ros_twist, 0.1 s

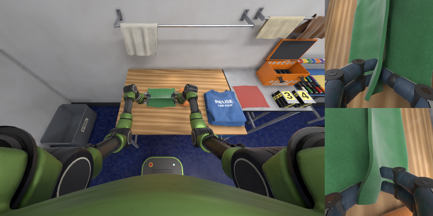R 666 -98 880, 56 46 -68, 77 -1 63, 0, tips 0 -8 142, 12 8 144, -12 8 143. L 666 120 880, 56 -47 -68, -77 0 -64, 0, tips 0 5 141, 12 -8 144, -12 -6 144. Base. Head 0 60. Camera 102 0 1681, 50 0 -87, 0 -100 0

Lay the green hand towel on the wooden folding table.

right_twist: {linear: {x: -0.067, y: -0.002, z: -0.056}, angular: {x: 0.00, y: 0.15, z: 0.00}}
right_gripper: {position: 0.000}
right_thumb: {thumb_x: 0.000, thumb_y: 0.000, thumb_z: 0.000}
right_index: {index_x: 0.000, index_y: 0.000, index_z: 0.000}
right_middle: {middle_x: 0.000, middle_y: 0.000, middle_z: 0.000}
left_twist: {linear: {x: -0.066, y: 0.001, z: -0.057}, angular: {x: 0.00, y: 0.17, z: 0.00}}
left_gripper: {position: 0.000}
left_thumb: {thumb_x: 0.000, thumb_y: 0.000, thumb_z: 0.000}
left_index: {index_x: 0.000, index_y: 0.000, index_z: 0.000}
left_middle: {middle_x: 0.000, middle_y: 0.000, middle_z: 0.000}
cmd_vel: {linear: {x: 0.000, y: 0.000}, angular: {z: 0.00}}
head: {pan: 0.00, tilt: 0.00}
